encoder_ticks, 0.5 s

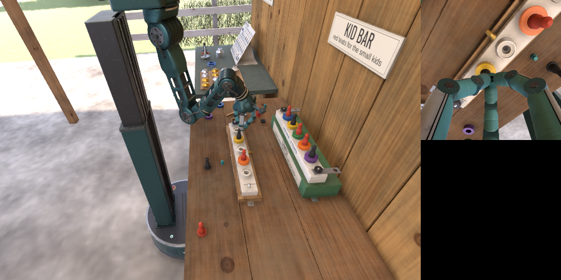R joints 34 6 138 26 -109 156, 361 -135 162, 1 0 -100, -99 -10 -1, 6, tips 0 -9 152, 12 7 152, -10 6 152. Torso joints 754. Base. Camera 155 -908 747, 5 77 -64, 99 -11 -5
2440,2114,3615,2348,811,3825,6,0,-9,152,12,7,152,-10,6,152,754,0,0,2048

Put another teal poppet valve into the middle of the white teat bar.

2517,2044,3511,2350,952,3717,0,0,-1,147,-2,0,144,3,0,144,754,0,0,2048
